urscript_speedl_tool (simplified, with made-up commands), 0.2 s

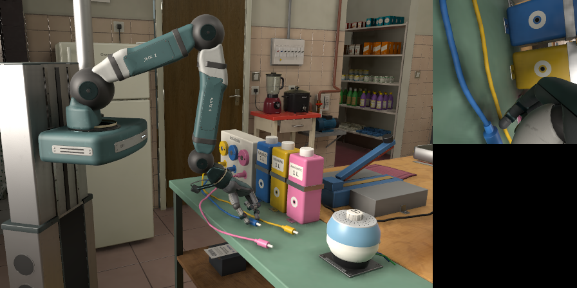R 111 467 1054, 39 83 -40, 72 0 69, 16, tips 15 25 125, 15 69 125, 6 43 74. Base. Camera 488, 0 22 98, 100 -1 0

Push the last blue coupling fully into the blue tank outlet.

speedl(in_tool([0.009, 0.001, 0.023, 0.00, 0.00, 0.00]), a=5)
rq_move(212)
set_thumb([0.000, 0.000, 0.000])
set_index([0.000, 0.000, 0.000])
set_middle([0.000, 0.000, 0.000])
set_base([0.000, 0.000, 0.00])
